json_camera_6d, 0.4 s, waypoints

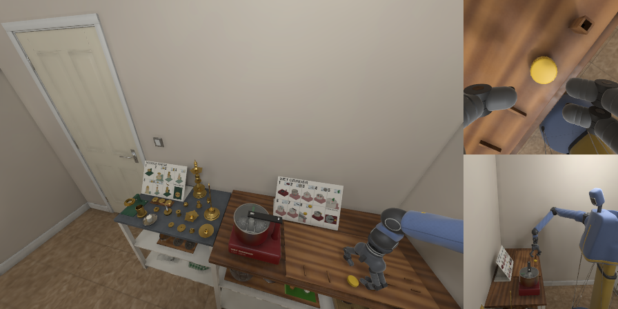R 594 557 731, -1 88 48, 26 46 -85, 49, tips 0 -36 159, 15 35 160, -15 35 160. Base. Camera 1759, -1 -87 -49
{"arm": {"position": [0.594, 0.557, 0.731], "rotation": [0.965, -0.119, 0.232, 0.260, 0.464, -0.847], "gripper": 0.049, "thumb": [0.000, -0.036, 0.159], "index": [0.015, 0.035, 0.160], "middle": [-0.015, 0.035, 0.160]}, "base": [0.000, 0.000, 0.000]}

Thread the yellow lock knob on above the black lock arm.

{"arm": {"position": [0.601, 0.587, 0.743], "rotation": [0.962, -0.132, 0.238, 0.272, 0.467, -0.842], "gripper": 0.049, "thumb": [0.000, -0.037, 0.159], "index": [0.015, 0.035, 0.160], "middle": [-0.015, 0.035, 0.160]}, "base": [0.000, 0.000, 0.000]}
